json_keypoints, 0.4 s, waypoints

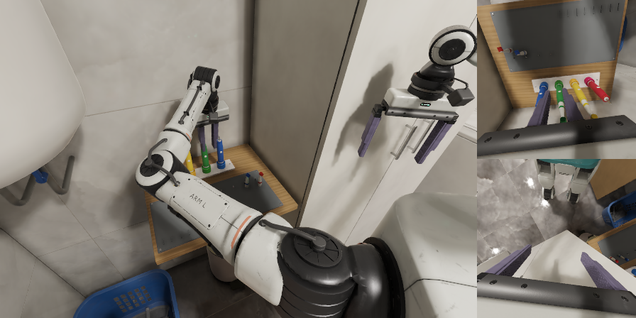R 440 7 270, 0 0 -100, 0 100 0, 128. L 522 540 160, 15 11 -98, -62 79 0, 31. Base. Camera -83 301 631, 75 16 -64, 21 -98 0
{"right": {"points": [440.1, 7.4, 390.0, 440.1, -66.7, 270.0, 440.1, 81.3, 270.0]}, "left": {"points": [504.5, 527.0, 278.2, 506.7, 560.4, 160.2, 537.9, 520.4, 160.4]}, "base": [0.0, 0.0, 0.000]}

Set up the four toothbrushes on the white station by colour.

{"right": {"points": [440.4, 7.2, 389.6, 440.5, -66.9, 269.7, 440.5, 81.1, 269.6]}, "left": {"points": [490.1, 379.2, 210.4, 484.6, 411.5, 92.2, 523.3, 378.6, 92.4]}, "base": [0.0, -0.1, 0.000]}
